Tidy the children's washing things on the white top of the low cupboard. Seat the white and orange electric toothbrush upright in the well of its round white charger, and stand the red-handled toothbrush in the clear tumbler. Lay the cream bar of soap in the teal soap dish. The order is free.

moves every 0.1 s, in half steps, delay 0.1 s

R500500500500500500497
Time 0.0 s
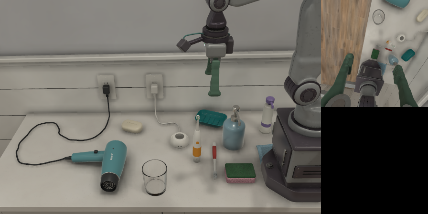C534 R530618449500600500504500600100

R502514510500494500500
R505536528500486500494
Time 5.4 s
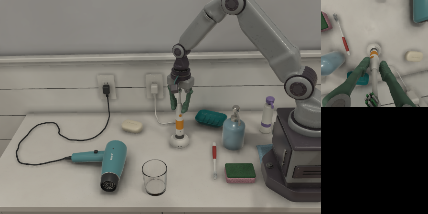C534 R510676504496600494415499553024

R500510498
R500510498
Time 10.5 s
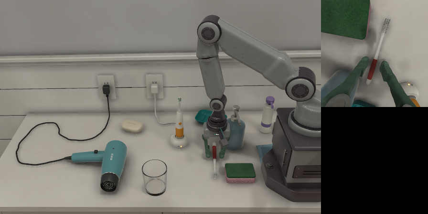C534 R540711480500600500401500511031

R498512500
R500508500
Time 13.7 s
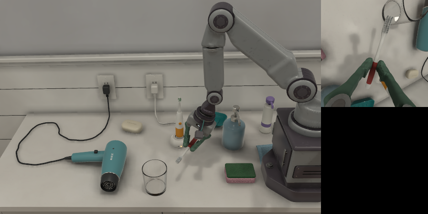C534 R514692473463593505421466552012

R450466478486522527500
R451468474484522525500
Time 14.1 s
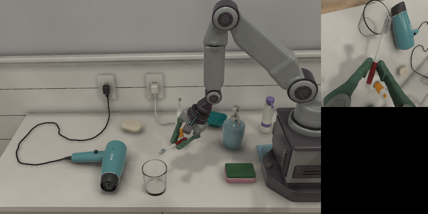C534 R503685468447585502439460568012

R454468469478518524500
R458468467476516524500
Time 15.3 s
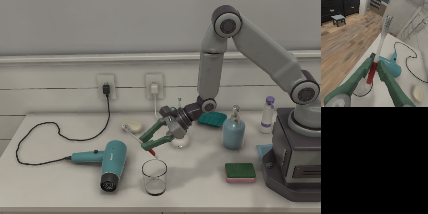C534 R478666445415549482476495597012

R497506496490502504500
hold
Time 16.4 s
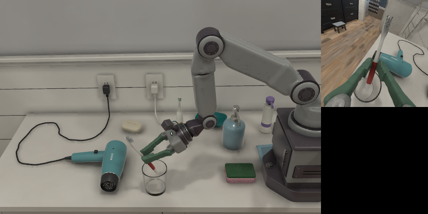C534 R480681445413546481478498597012

R511548502
R508542501
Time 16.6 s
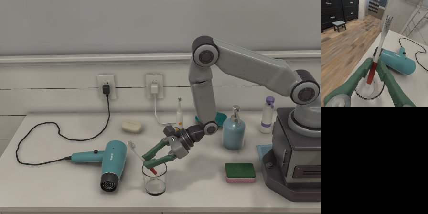C534 R481686445413546481478498597012

R506526501
hold
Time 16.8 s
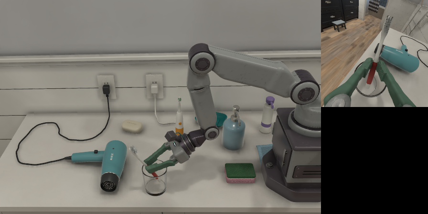C534 R482690445413546481478498597012

hold
hold
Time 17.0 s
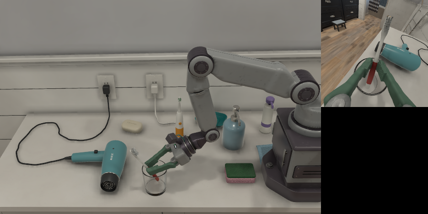C534 R482691446413546481478498597012

R500500500500500500511
hold
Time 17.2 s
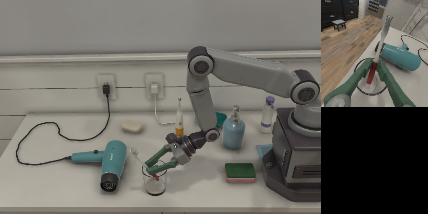C534 R482691446413546481478498597016

hold
hold
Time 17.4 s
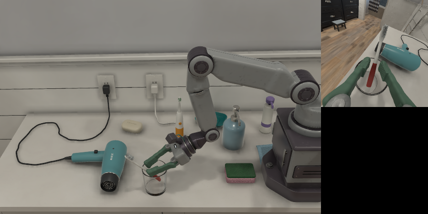C534 R482691446413546481478498597023

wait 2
R513472504
R520446513500502498506
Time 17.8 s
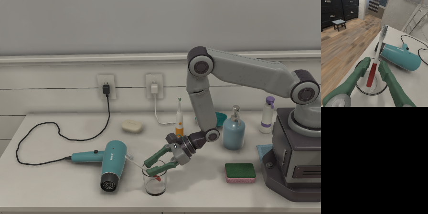C534 R482691446413546481478498597023

R506438535501508494500
R481442558500514490511
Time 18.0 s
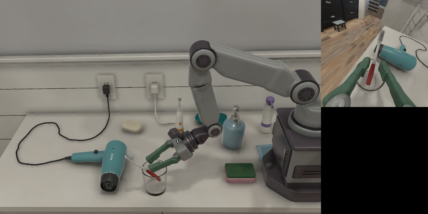C534 R484683448414547482479498598029

R460450576502522488500
R448458586504526485508
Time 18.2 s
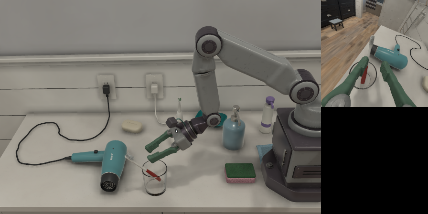C534 R481677455415551488485499599037

R442462591503528483500
R445468593503528483509
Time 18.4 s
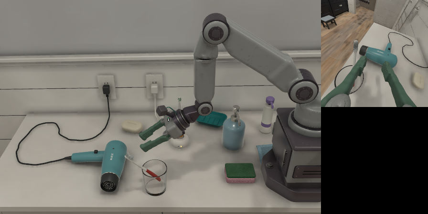C534 R475673464417556497495498600045

R450480598503528481500
R457494603501528480510
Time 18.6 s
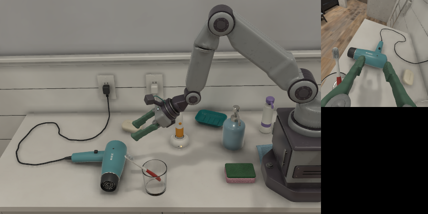C534 R469670475421561506505497600053

R467512607501526480500
R477530605501524480508
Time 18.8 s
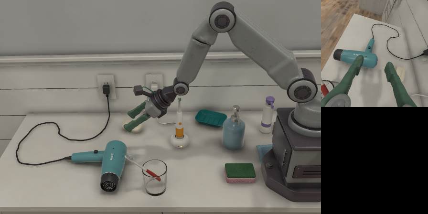C534 R464669486427567513515496599062

R487546604499520480500
R495556600497518482508
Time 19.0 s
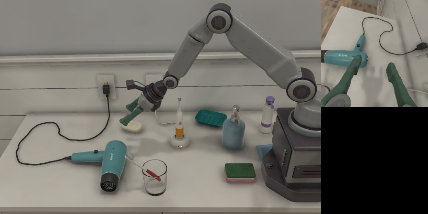C534 R462673497433572519523495597070

R498562598495518485500
R502564593493516485508
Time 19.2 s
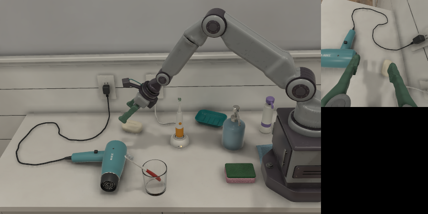C534 R462679508440577522529495596077

R504558581494512489500
R503550566494510491500
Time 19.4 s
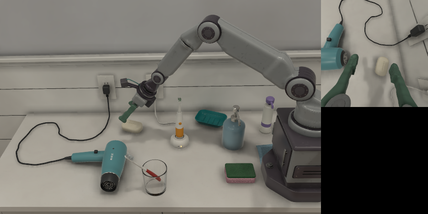C534 R461684515444580523533496594084

R501546555493508493500
R502550538493506495500
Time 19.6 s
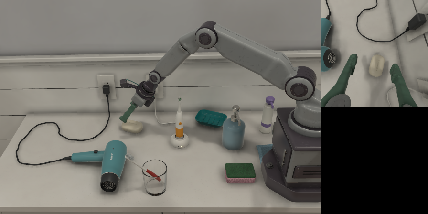C534 R461691524449583523537497593085

R501550520493506497500
R501532508
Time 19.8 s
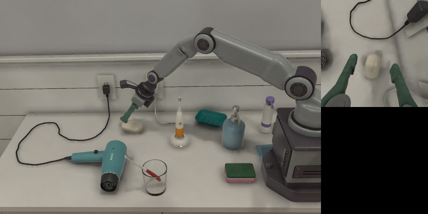C534 R461695527450584522538499592085

hold
hold
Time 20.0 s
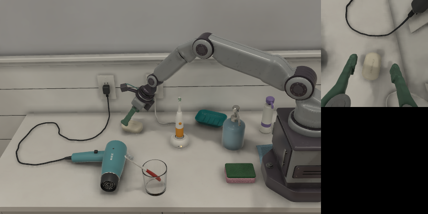C534 R461699528451584521540500592085

hold
R498526500
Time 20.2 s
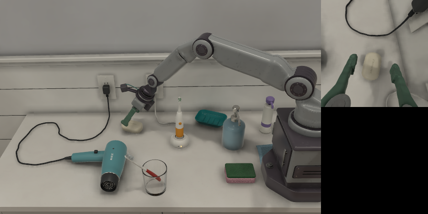C534 R462699528451584522540500592085

R498550500500502498494
R500556500
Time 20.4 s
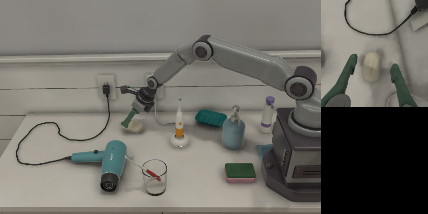C534 R461704528452585522540500591083

R500544500
R500526500
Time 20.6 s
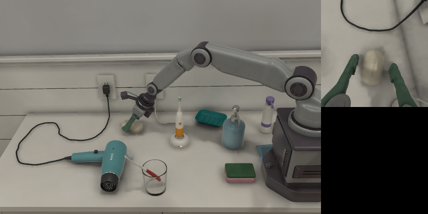C534 R461709528452585522541500591079

hold
hold
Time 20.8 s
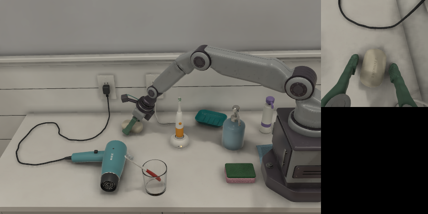C534 R461710528452585522541500591079

R500498500500500500464
hold
hold
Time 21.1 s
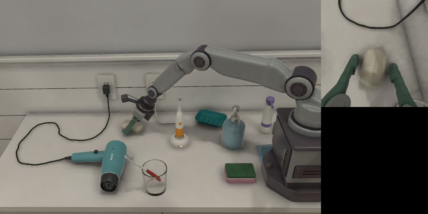C534 R461710528452585522541500591075

hold
hold
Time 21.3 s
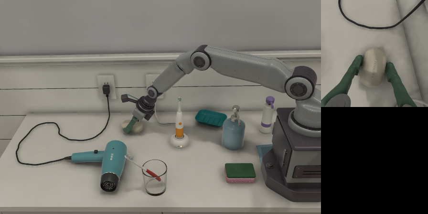C534 R461710528452585522541500591056

hold
hold
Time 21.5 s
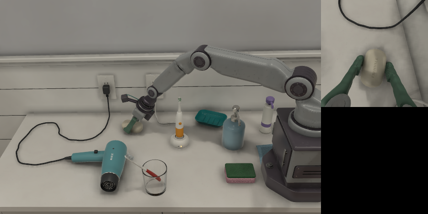C534 R461710528452585522541500591054

hold
R506472501
R516444501
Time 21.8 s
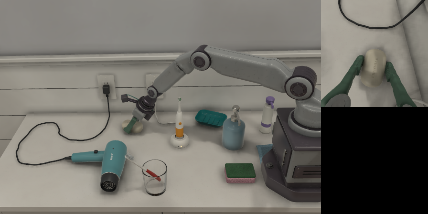C534 R462710528452585522541500591054

R539432505504500499500
R564434507506502497500
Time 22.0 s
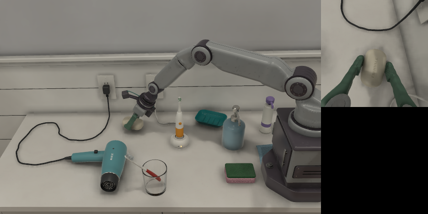C534 R464702528452585522541499591054

R579438509507502495500
R585442510507502495500
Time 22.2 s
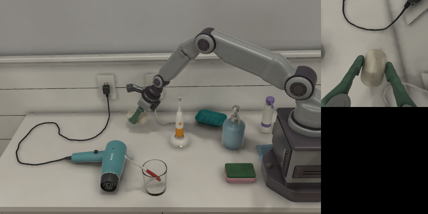C534 R472695529453584525542496591054

R589444509505502495500
R593448511505500493500
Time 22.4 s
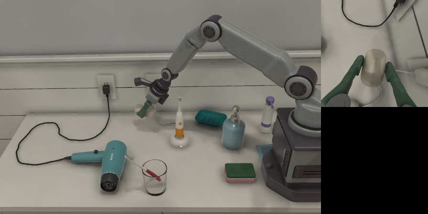C534 R480689530454585528542493590054

R595458510505500493500
R597468512505502493500
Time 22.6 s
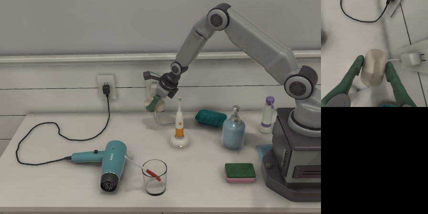C534 R490683531456585529542490590054

R601482511505502493500
R604496513
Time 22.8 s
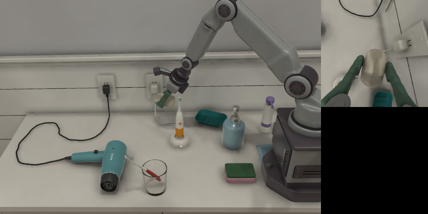C534 R501680532458585531542488590054

R602512513
R599524510498500498500
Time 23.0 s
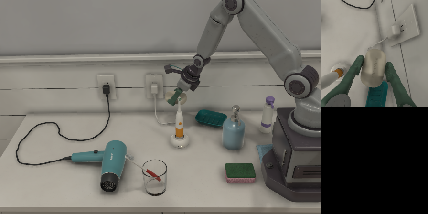C534 R512681533459585532542487590054

R597534508496500501500
R595540508492500503500
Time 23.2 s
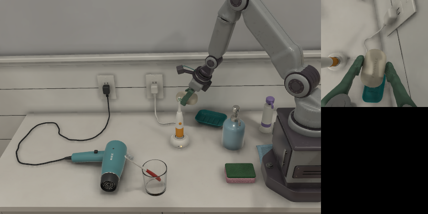C534 R520683534459586531542487590054

R588542507491498506500
R578542505491498508500
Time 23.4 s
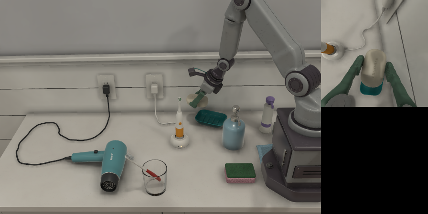C534 R533688535457586528542491590054

R553542501491500508500
R526540500491498508500
